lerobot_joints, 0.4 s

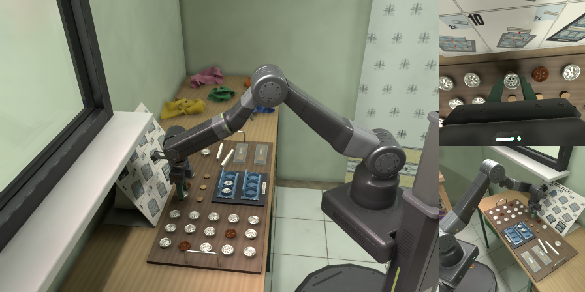R joints -63 62 55 0 63 8, 413 558 44, 0 0 -100, 82 -57 0, 37. Torso joints 434. Base. Camera -664 884 938, 77 -35 -53, -44 -90 -5
{"j1.pos": -63.3, "j2.pos": 62.2, "j3.pos": 55.0, "j4.pos": 0.1, "j5.pos": 62.7, "j6.pos": 8.3, "grip.pos": 34, "t1.pos": 433.6, "forward.pos": 0.0, "left.pos": 0.0, "turn_left.pos": 0.0}

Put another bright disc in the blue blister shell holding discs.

{"j1.pos": -59.6, "j2.pos": 52.3, "j3.pos": 69.7, "j4.pos": 0.1, "j5.pos": 57.9, "j6.pos": 4.6, "grip.pos": 32, "t1.pos": 433.6, "forward.pos": 0.1, "left.pos": 0.0, "turn_left.pos": 0.0}
